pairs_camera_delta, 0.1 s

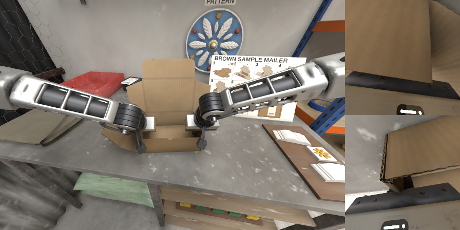R 100 70 493, -2 44 90, -100 2 -3, 9. L -117 58 499, -1 25 97, -100 2 -2, 22. Base. Head 0 37. Camera 374, 0 -80 -60

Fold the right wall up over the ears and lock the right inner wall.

R: position x=+0 y=+5 z=+7 rotation rx=+1.5 ry=+0.3 rz=-0.4 grip=-5 | L: position x=-1 y=-7 z=-20 rotation rx=-1.0 ry=+0.3 rz=-0.4 grip=+8 | base forward=+0 left=+0 turn_left=+0.0
